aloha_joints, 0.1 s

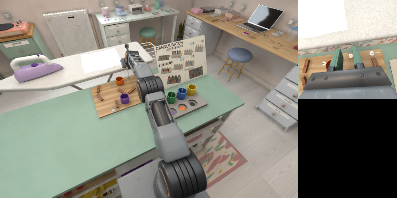R joints 8 68 36 12 32 163, 827 -91 134, 72 1 -70, 1 -100 1, 28. Torso joints 461. Base. Head -26 48. Camera 11 132 687, 60 -29 -74, -44 -90 0
[0.145, 1.186, 0.622, 0.212, 0.552, 2.845, 0.29, 0.461, 0.000, 0.000, 0.000, -0.455, 0.838]

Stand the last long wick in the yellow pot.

[0.145, 1.195, 0.618, 0.214, 0.546, 2.842, 0.29, 0.461, 0.000, 0.000, 0.000, -0.455, 0.838]
